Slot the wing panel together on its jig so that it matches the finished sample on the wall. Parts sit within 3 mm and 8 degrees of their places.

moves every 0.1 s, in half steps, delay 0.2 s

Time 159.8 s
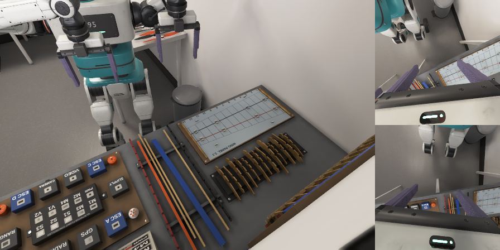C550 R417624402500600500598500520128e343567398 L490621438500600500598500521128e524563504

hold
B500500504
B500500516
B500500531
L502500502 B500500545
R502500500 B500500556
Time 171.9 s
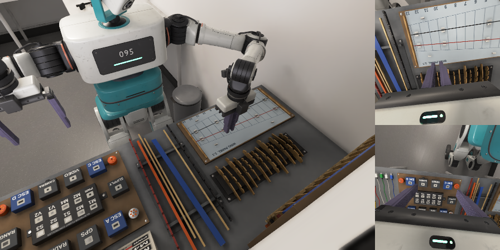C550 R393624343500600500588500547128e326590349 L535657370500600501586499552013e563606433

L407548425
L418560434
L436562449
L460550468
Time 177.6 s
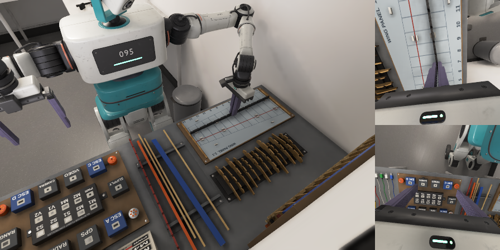C550 R393624343500600500588500547128e326590349 L554679416500600500449500586005e560600490

hold
hold
hold
L500502500500500500510
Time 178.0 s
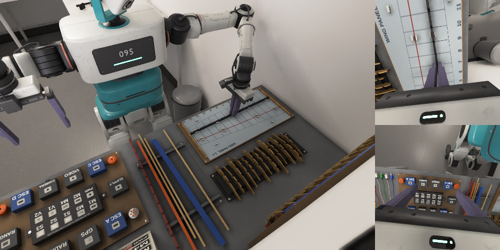C550 R393624343500600500588500547128e326590349 L554680416501600500449501586005e560600490

L500502500500500500508
hold
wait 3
L498496500
L498482498
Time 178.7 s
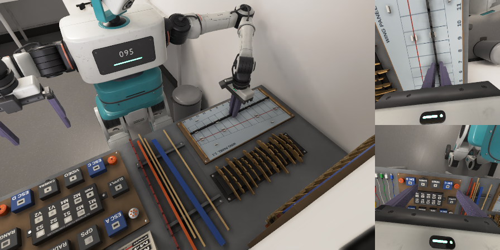C550 R393624343500600500588500547128e326590349 L554680416501600500449500586013e560601490

L495466493500498500500
L479462477500490500500
L459468458500478500500
L436482435500468500500e528526417
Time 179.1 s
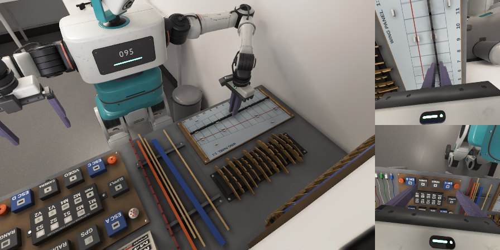C550 R393624343500600500588500547128e326590349 L551674413501600500446501584013e561601488

L419494416500460500500
L412500407500454500500
L410500407500452502500
L410500407500452502500
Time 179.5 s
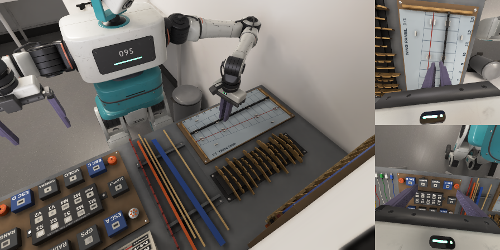C550 R393624343500600500588500547128e326589349 L535672397501600500424500565013e566608465

L408500407500454500500e481524362
L408500407498454500500
L408500407498454500500
L408500407498452502500
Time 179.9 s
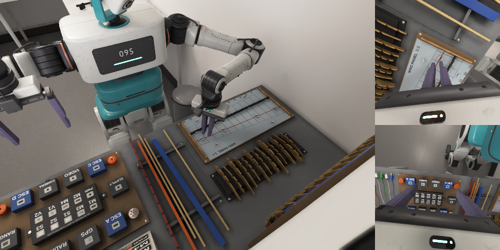C550 R393624343500600500588500547128e326589349 L516672376501600501406500535013e562614434

L408500407498452502500
L410500407498454500500
L410500407498454500500
L408500405498454502500
